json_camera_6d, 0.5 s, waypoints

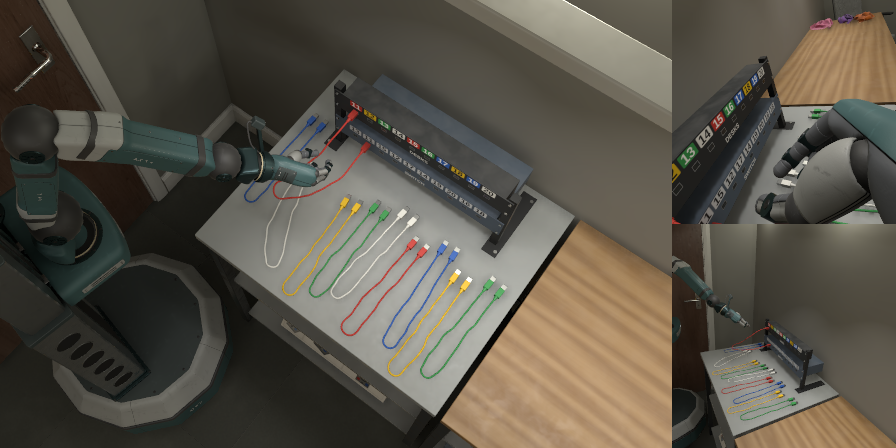R -33 -141 1592, 47 -37 80, 78 60 -19, 10, tips 15 29 125, 15 65 125, 7 43 74. Base. Camera 2480, -1 -38 -92
{"arm": {"position": [-0.033, -0.141, 1.592], "rotation": [0.411, -0.712, -0.569, 0.779, 0.599, -0.186], "gripper": 0.010, "thumb": [0.015, 0.029, 0.125], "index": [0.015, 0.065, 0.125], "middle": [0.007, 0.043, 0.074]}, "base": [0.000, 0.000, 0.000]}

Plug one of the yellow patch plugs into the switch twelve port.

{"arm": {"position": [-0.012, -0.102, 1.665], "rotation": [0.385, -0.712, -0.587, 0.771, 0.598, -0.219], "gripper": 0.000, "thumb": [0.016, 0.049, 0.120], "index": [0.018, 0.045, 0.120], "middle": [0.007, 0.043, 0.072]}, "base": [0.000, 0.000, 0.000]}
